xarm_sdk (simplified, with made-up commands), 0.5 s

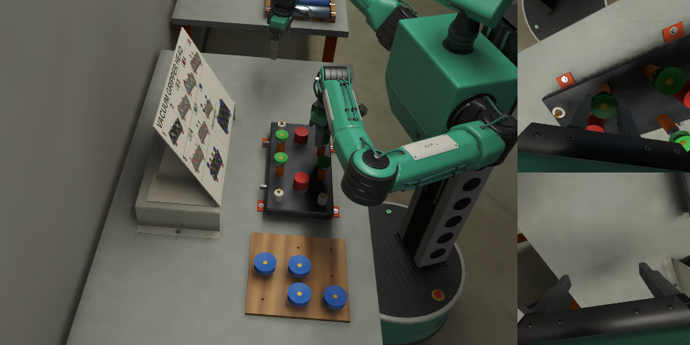R 402 -402 170, 0 0 -100, 61 79 0, 110. L 389 -20 101, 0 1 -100, 80 59 1, 36. Base. Camera 945 1016 1151, -23 -65 -72, -96 28 5
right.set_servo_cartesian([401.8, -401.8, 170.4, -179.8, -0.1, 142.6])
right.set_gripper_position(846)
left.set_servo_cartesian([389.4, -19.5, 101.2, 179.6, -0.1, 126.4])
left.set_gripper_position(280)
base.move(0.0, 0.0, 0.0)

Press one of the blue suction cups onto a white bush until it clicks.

right.set_servo_cartesian([401.5, -401.8, 170.2, -179.8, -0.1, 142.6])
right.set_gripper_position(850)
left.set_servo_cartesian([389.7, -18.3, 108.0, 179.6, -0.2, 126.4])
left.set_gripper_position(396)
